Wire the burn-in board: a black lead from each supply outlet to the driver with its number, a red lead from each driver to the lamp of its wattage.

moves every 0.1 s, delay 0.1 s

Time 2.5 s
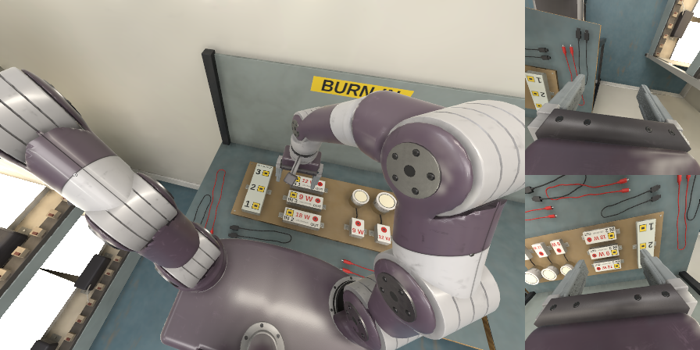C557 R524634331500600501403500525094e541535277 L388645325500600499403501525094e428539295

R534511482500490505500 L529527498495498501460
R542513479501489506500 L536533497494497502467
R546514476503488506500 L540537497493497502500
R548515475504488505500 L541539497493497502500
R549516474506488504500 L542540496493496501500
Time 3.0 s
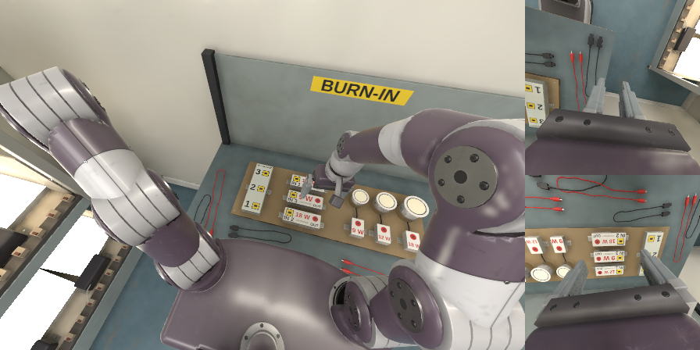C557 R547642318488599503401488503094e552533270 L408666323497599485402500520028e430546308

R549516476507489502500 L541539497493496501500
R550516476507489500500 L542539497493496501500
R550516476507489499500 L542539497493496501500
R551516476508490497500 L542540496493496501500
R552516475507491495500 L541540497493496501500
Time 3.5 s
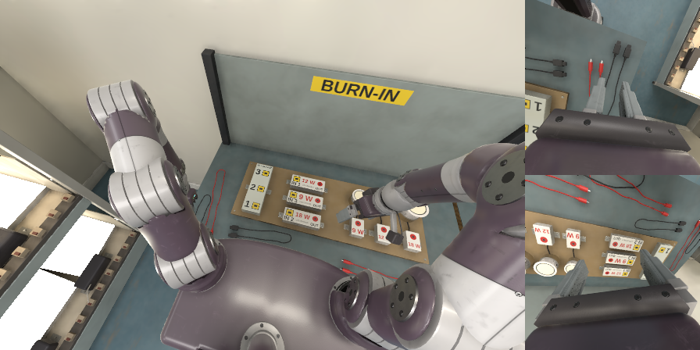C557 R574651305484598514403487480094e563536266 L431688322496595470401500513028e438564328

R550516476505491493500 L534539497494496500500
R546515478504492492500 L526539497495497500500
R538512481503494493500 L516534498496498500500
R529509485502495495500 L507526499
R516505491500497496500 L502514500500499499500
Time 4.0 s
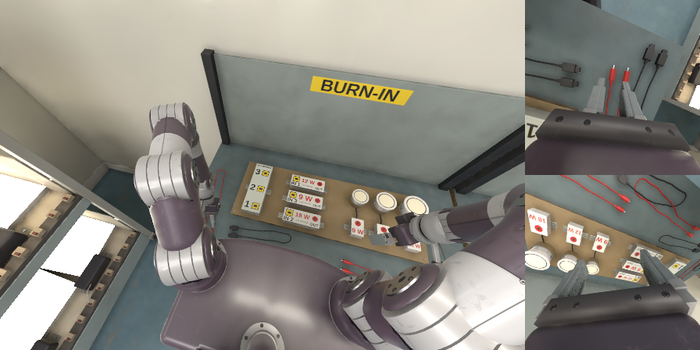C557 R597658294491598520406498466094e573541263 L443707320496592461400499508028e446585340

R505501496 L500504500
hold
L499499499
hold
hold
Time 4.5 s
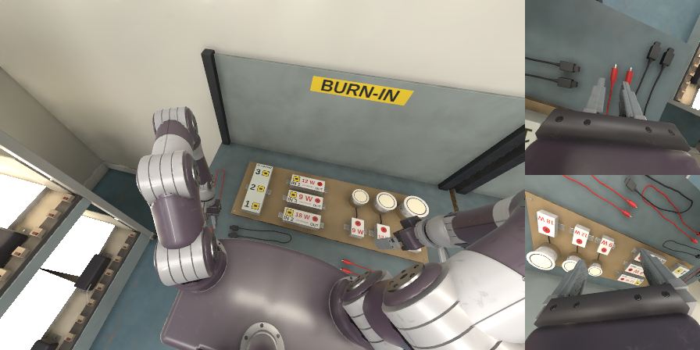C557 R598658293493598519406500466094e574541263 L443708320497592461400500508028e445586340

hold
R500499498 L500498499
hold
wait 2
L498504495494500501496
L498508492487500501500
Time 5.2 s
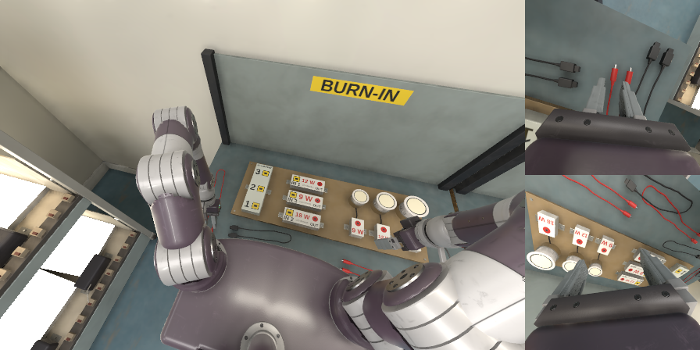C557 R598658293493598519406500466094e574541263 L443708320497592460400500508028e446587341

L498509492485500501500
L498509492485500501500
L498510492485501501500
L499510493486501501500
L499511495490500501500
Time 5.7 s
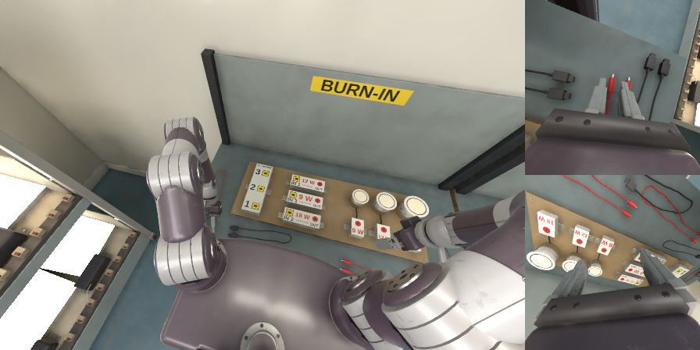C557 R598658293493598519406500466094e574541263 L442714316495576436400500509024e447603345

L499513497494500501500
L499511498
L500507499
hold
hold
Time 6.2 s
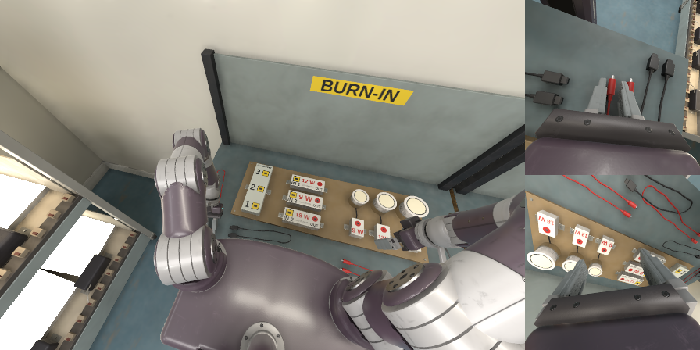C557 R598658293493598519406500466094e573541263 L442718315494570429400500509024e447610346

hold
L500504499501500500476
hold
hold
hold
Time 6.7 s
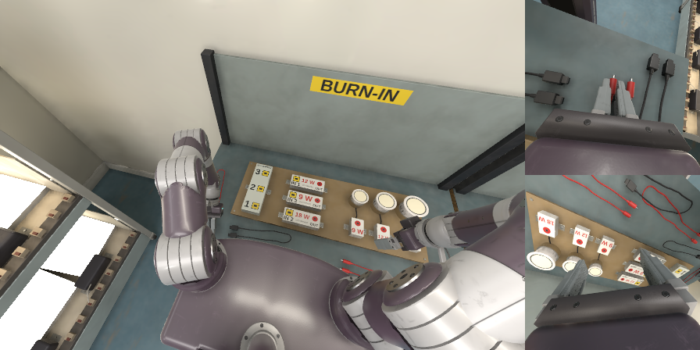C557 R598659293493598519406500466094e573541263 L441718316494571429400500509012e447610346

hold
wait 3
L499501499
L501490499
L503475499502501500500
L510463501508504499500
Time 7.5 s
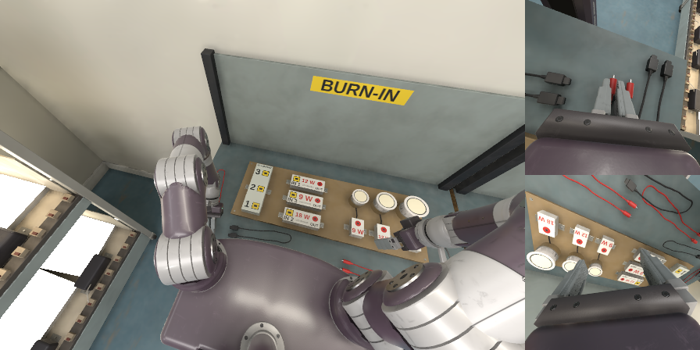C557 R598658293493598519406500466094e574541263 L443713315493572431400500509012e448603346

L518458502514508498500
L529458504518510497500
L538461506519511496500
L545470507520512494500
L552477508520512493500
